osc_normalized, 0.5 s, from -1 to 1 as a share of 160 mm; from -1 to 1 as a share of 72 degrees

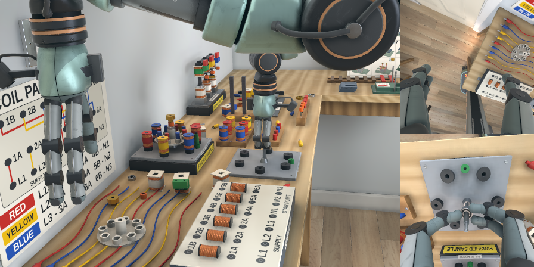R 258 -470 855, 1 -2 -100, 33 95 -1, 12, tips 0 -17 129, 12 11 130, -12 13 130. L 598 131 1081, 0 0 -100, 0 -100 0, 126, tips 0 75 145, 12 -74 147, -12 -74 147. Base. Camera 466 649 1288, -3 -95 -32, -100 5 -5

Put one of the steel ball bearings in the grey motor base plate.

[-0.001, 0.000, -0.181, 0.000, 0.000, 0.000, 1.00, 0.000, 0.000, 0.000, 0.000, 0.000, 0.000, 0.000, 0.000, 0.000, 0.000, 0.000, 0.000, 0.000, 0.000, 0.000, -1.00, 0.000, 0.000, 0.000, 0.000, 0.000, 0.000, 0.000, 0.000, 0.000, 0.000, 0.000, 0.000]
